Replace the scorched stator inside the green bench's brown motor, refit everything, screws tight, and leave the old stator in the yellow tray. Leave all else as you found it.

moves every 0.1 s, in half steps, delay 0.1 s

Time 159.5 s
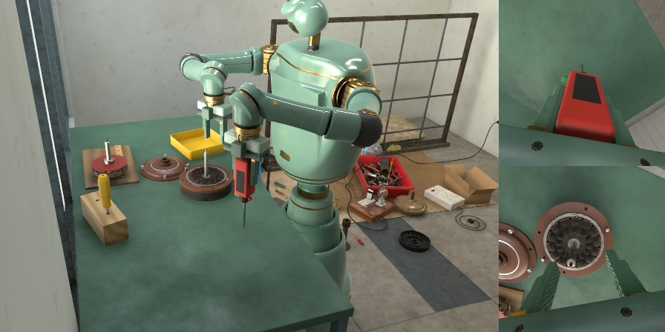C528 R479663603500600500578500438059e454620669 L502651514500600499581499442042e576610513

hold
hold
hold
hold
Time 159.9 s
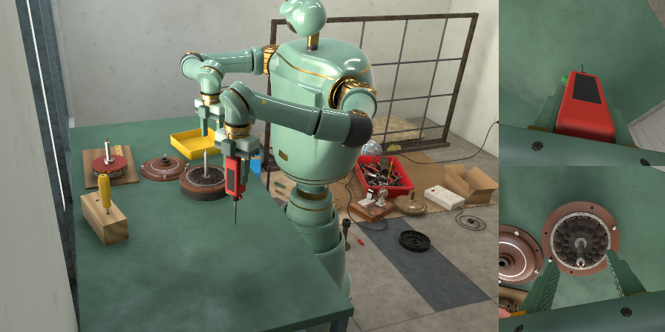C528 R477663605500600500577500436059e454620673 L498651516500600499580500439042e570610512

hold
R492520497500500500497
R483540492500502500500
R477560487500502500493
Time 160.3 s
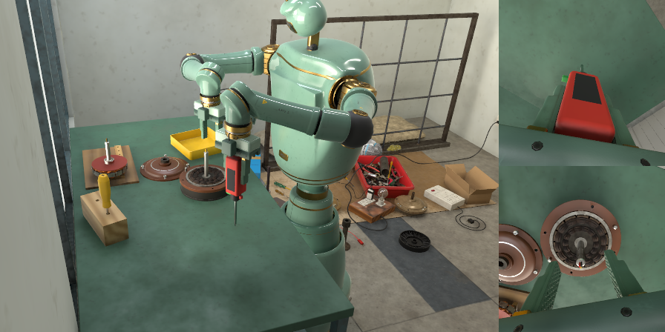C528 R476666604500600500576500436056e454621672 L498651516500600499580500439042e570610512

R474570485500502500484
R482570491e510560497
R492558497499500502492e509552502
R500546500e508540503
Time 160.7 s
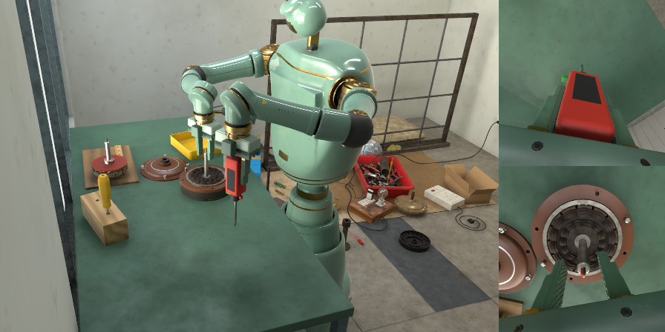C528 R472680602501600501576500435032e456632672 L498651516500600499580500439042e570610512

R502532501
R502516501
hold
hold
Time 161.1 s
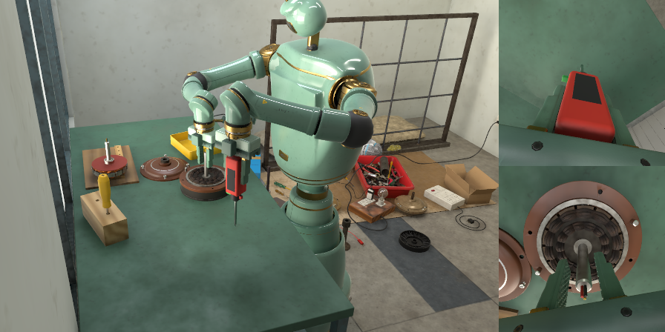C528 R472686602500600500576500435032e457638672 L498651516500600499580500439042e570610512

R502498501500500500468
hold
hold
hold
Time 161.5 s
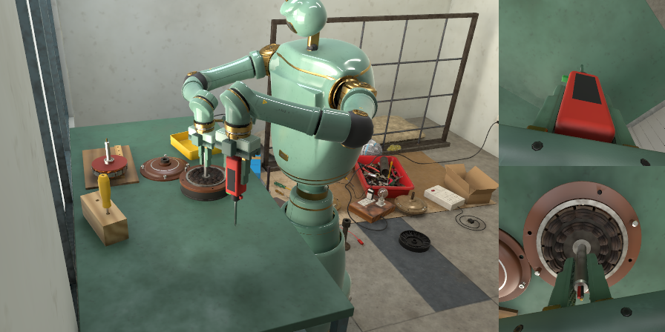C528 R472686602500600500576500435014e457638672 L498651516500600499580500439042e570610512

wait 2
R500488500
R500476500
R500464500
R502456501
R503434502
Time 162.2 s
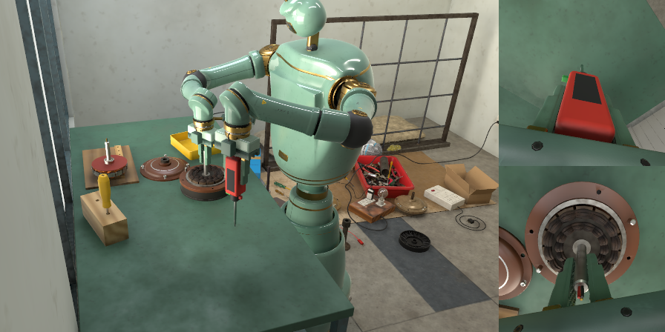C528 R472683602501600500576500435014e456636672 L498651515500600500580500439042e570610512

R500424510
R495436539499502502500e486466537
R489462573e482486572
R485480595497502500500e483490590
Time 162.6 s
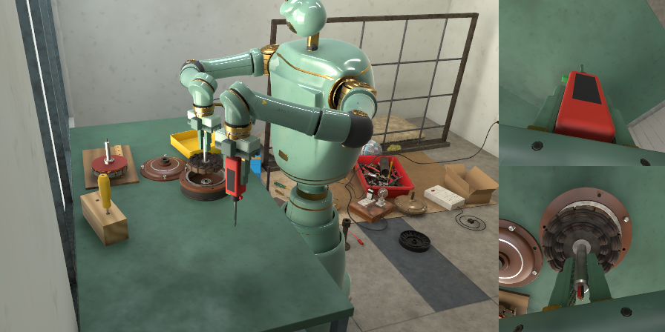C528 R471672605500600501575501434014e454627674 L498651515500600500580500439042e570610512

R484488602498504499500
R484496602500504500500
R484500602500504500500
R486504603500504500500
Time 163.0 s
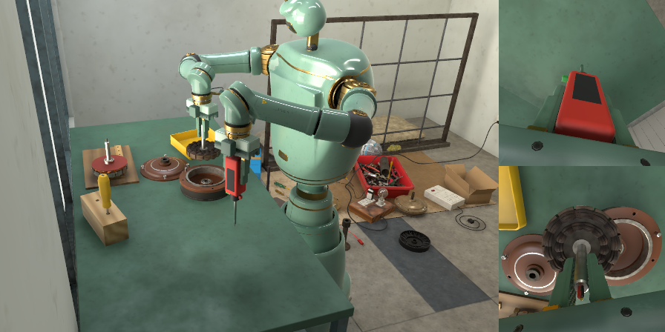C528 R468670626500600500574500433014e452626695 L498651516500600500580500439042e570610512

R486508603500504500500
R484510602500504500500e530514607
R484508602500504500500e539512606
R484508602502504501500e546500604
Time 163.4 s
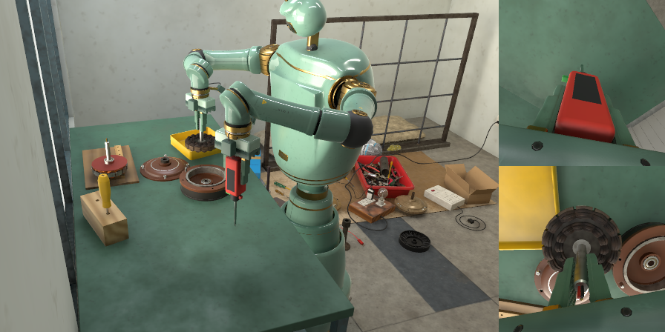C528 R464674647500600499572499431014e456629719 L498651516500600500580500439042e570610512

R484508602502504501500e554492603
R486508603501504498500e562484599
R487508601503504500500e565476592
R489504583e555474569
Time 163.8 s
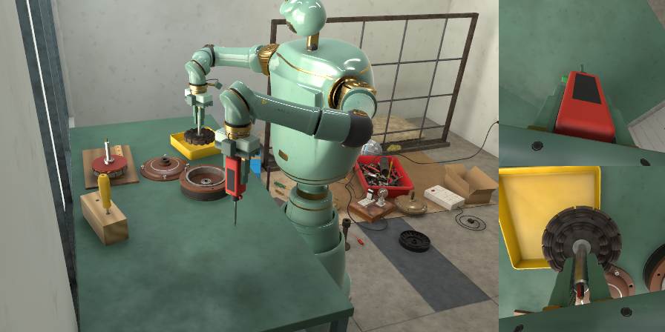C528 R461677669500600499571499429014e468628741 L498651516500600500580500439042e570610512

R492500559502502501500
R497496530500502500500
hold
hold
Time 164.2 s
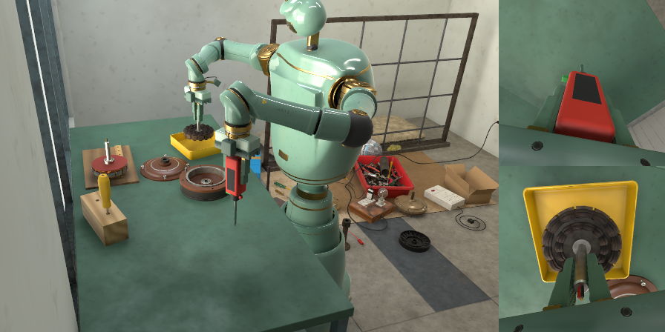C528 R459679682500600500569500428014e477624752 L498651516500600499580500439042e570610512

hold
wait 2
R504492501
hold
hold
